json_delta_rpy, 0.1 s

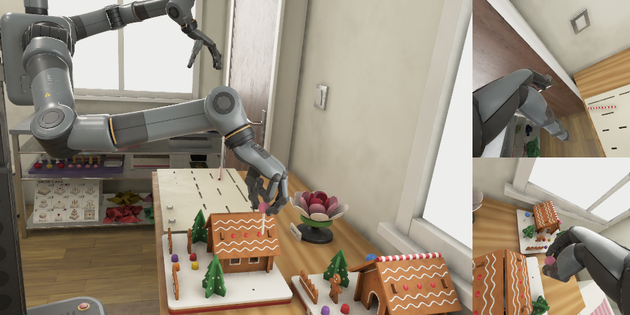R 433 -719 199, 0 1 -100, 59 -80 -1, 18, tips 17 28 123, 25 62 125, 6 62 124, -14 43 56. L 605 36 429, 0 0 -100, -100 0 0, 96, tips 17 13 122, 29 -106 123, 6 -107 125, -18 -107 121. Base. Camera 28 -1312 513, 46 84 -29, 88 -46 8

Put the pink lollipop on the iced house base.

{"right": {"position": {"x": -5.9, "y": -7.0, "z": -20.9}, "rotation": {"roll": 0.1, "pitch": -0.3, "yaw": -1.3}, "grip": 0.03}}
